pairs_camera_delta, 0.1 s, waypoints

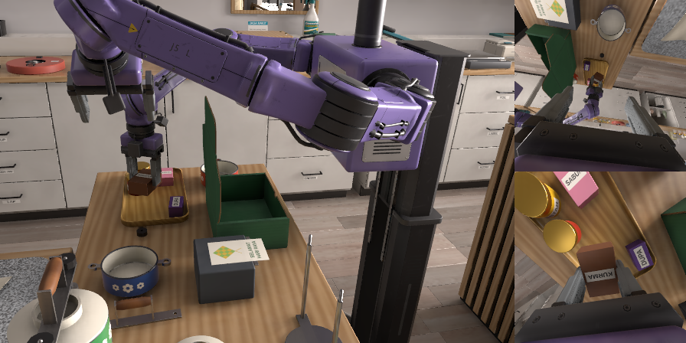R -294 18 1172, -3 91 42, 97 13 -20, 53. L -232 -101 748, -12 49 87, -99 4 -17, 94. Base. Camera 603, 3 -91 -42

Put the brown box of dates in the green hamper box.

R: position x=+25 y=-78 z=-15 rotation rx=-0.2 ry=+0.4 rz=+0.3 grip=-1 | L: position x=+0 y=+0 z=-1 rotation rx=-0.4 ry=+0.6 rz=-0.6 | base forward=+0 left=+0 turn_left=+0.1
